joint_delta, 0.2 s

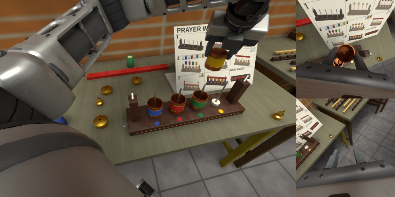R joints 89 93 -62 130 -95 71 32, 414 -339 1018, 70 10 -71, 15 -99 0, 43. L joints 99 26 -81 97 -110 103 86, 522 110 983, 46 18 -87, 35 -93 0, 51. Torso joints 297. Base. Head 38 47. Camera 103 50 1170, 54 43 -73, 62 -78 0

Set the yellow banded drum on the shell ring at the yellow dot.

R499501499501500499500500 L493422488447485494527497 B500500500
